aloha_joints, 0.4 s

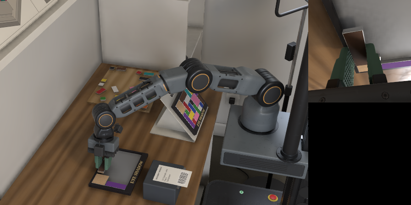R joints -35 62 49 9 63 -57, 569 389 39, 1 18 -98, -100 3 0, 22. Torso joints 415. Base. Camera 110 1479 1111, 20 -80 -57, -97 -25 1
[-0.610, 1.085, 0.858, 0.160, 1.097, -0.998, 0.24, 0.415, 0.000, 0.000, 0.000]

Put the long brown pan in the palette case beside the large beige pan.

[-0.607, 1.085, 0.865, 0.161, 1.091, -1.002, 0.00, 0.415, 0.000, 0.000, 0.000]
